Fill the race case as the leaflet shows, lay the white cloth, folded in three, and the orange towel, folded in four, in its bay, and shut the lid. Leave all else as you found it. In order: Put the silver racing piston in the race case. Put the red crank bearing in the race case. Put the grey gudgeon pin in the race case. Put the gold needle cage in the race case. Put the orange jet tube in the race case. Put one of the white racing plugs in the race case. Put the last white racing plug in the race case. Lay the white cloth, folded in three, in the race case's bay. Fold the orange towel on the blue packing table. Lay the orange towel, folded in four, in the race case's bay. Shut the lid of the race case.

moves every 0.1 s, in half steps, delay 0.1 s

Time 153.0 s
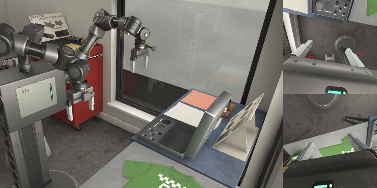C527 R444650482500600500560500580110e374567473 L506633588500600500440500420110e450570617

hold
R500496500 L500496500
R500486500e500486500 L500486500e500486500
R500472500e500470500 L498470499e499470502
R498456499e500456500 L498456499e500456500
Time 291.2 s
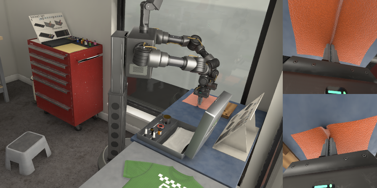C527 R631729667503600504416500555002e601631618 L655729702497600496416500555002e617625737

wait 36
R504504497 L500506500
R504492497e503486499 L500492500
R503476499 L500476500
R500454500 L500456500
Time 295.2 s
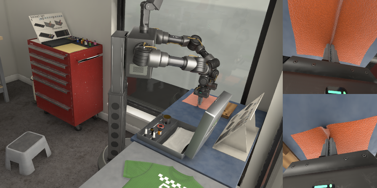C527 R632728667503600504416500555002e602628618 L655729702497600496416500555002e617623738

R498438499 L497440501
R498420499 L497422501
R497410496 L499410497
R497402487 L499400488e496426507
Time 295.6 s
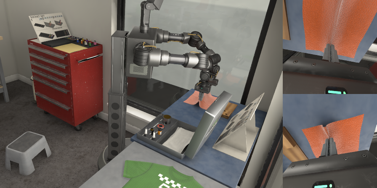C527 R632715667503600504416501555002e603618614 L655716702497600496416500555002e617613741

R494406472e505428460 L496402473500502500500e496428495
R490420445 L491418448e498442474
R486440421499502502500 L485438423
R483462406 L483460406
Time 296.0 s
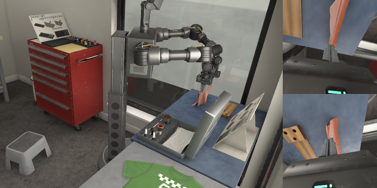C527 R630697660504600504417501555002e604606602 L654697695497600495417501556002e616601737

R483476401 L486474401
R485486411 L485486410
R485488427 L487488424
R488492449e491490448 L489492447500502500500
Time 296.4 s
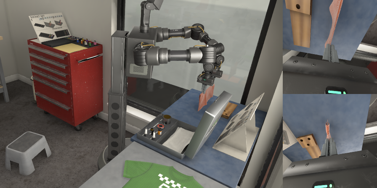C527 R627692641503600504417500556002e603603584 L651692676497600496417500556002e616600723

R492494467500500500500e492490467 L492494467
R497498485 L497498485
hold
R500500500 L500500500
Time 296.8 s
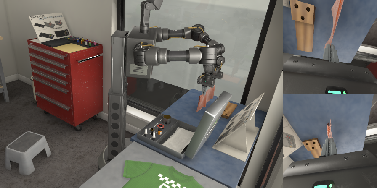C527 R626691635503600504417500556002e602601579 L649691670497600496417500556002e616600719

L500500500
hold
hold
hold
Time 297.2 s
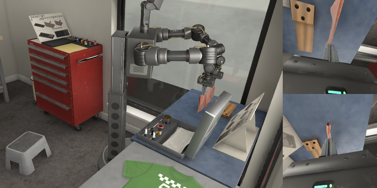C527 R626691635503600504417500556002e602601579 L650691670497600496417500556002e616600719

R496514503 L496514503
R492528507 L492528507
R487538509 L487538509
R482540513500502500500 L483540512
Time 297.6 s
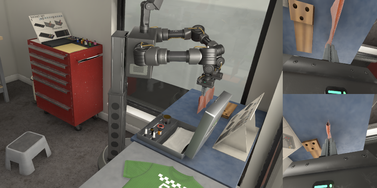C527 R625695636503600504417500556002e602605580 L648695671497600496417500556002e617603720

R472542519 L472544519
R460546525 L462544526e504520540
R456548529 L458546530e503518542
R456546529 L455548531
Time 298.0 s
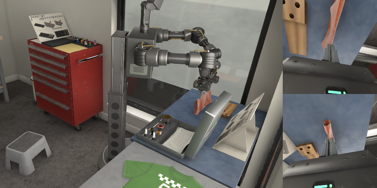C527 R618704640503600504418500557002e603612583 L642704675497600496417500556002e617607727

R456546529 L456548529
R456548529 L456548529
R455550531e502536530 L456548529
R456548529 L456546529
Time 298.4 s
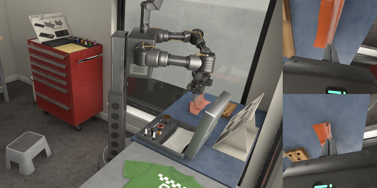C527 R609714646503600504418500557002e604620589 L634714681497600496417500556002e618614734

R457544527 L456546529
R460542527 L460544527
R469534520 L469534520
R478526516 L477526515
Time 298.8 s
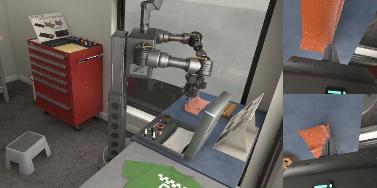C527 R601723651503600504417500556002e604627595 L625723686497600496417500556002e617620740

R483520512 L483520512
R487516509 L487516509
R491510504
L496504503
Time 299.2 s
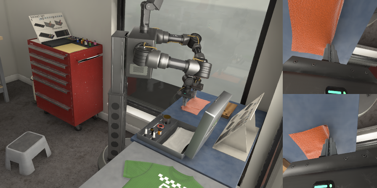C527 R598727654503600504417500557002e604631597 L622727689497600496417500556002e617622741

hold
hold
hold
R499498502500500500510 L500498500500500500510
hold
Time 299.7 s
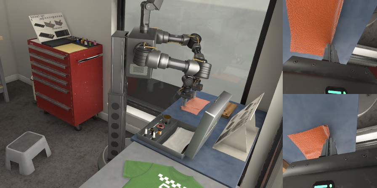C527 R598727654503600504418500557002e604631597 L622727689497600496417500556002e617622741

hold
hold
R495498502 L496498503
R487494507 L487494509
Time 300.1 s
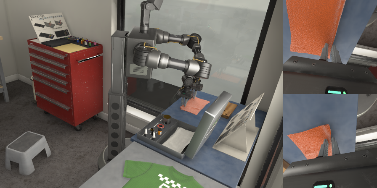C527 R597727654503600504417500556012e604631597 L621727689497600496417500556012e617622742

R483486512 L483484512
R486474511 L484474510
R495460504500494500522 L490462506500494500522e500468509
R511450497502488501500 L493450501500486500500
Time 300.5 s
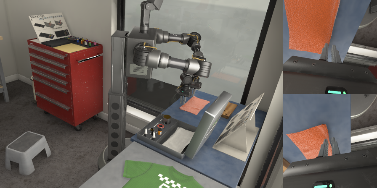C527 R595722656503600504417500555012e604627599 L619722691497600496417500555012e616619745

R525452490502478501500 L494450495497478501500
R534468486502468501500 L490466493497470501500
R543478486503462499500 L490480493497462501500
R547484483503462499500e500472473 L490486493497460501500
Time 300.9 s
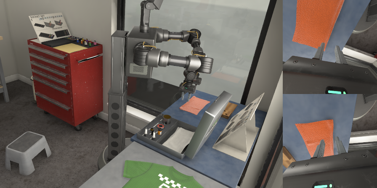C527 R601714653502600506407499537034e605620594 L617714690498600494407501537034e616614747

R547486483503462499500e501474480 L490486493497462501500
R543486486503460499500e501474485 L489486490497462501500
R542488488503460499500 L488488487497460501500
R541490490503460499500 L489490486497460501500
